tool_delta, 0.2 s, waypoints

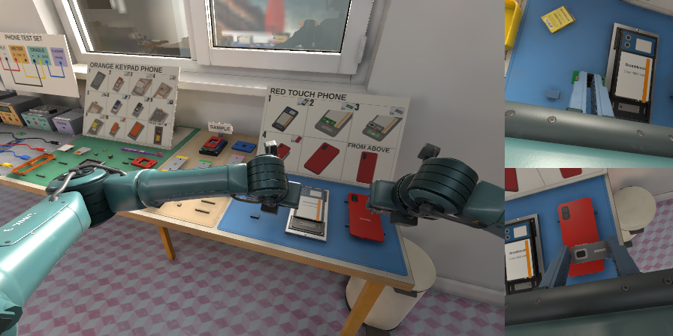R 291 361 370, 18 78 60, 96 0 -29, 53. L 62 393 429, 19 78 60, 96 0 -30, 8. Base. Head 17 35. Camera 1168, 0 57 82, 100 0 0

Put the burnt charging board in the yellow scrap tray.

R500500500500500500490 L513453511500500500492 B500500500 E500500
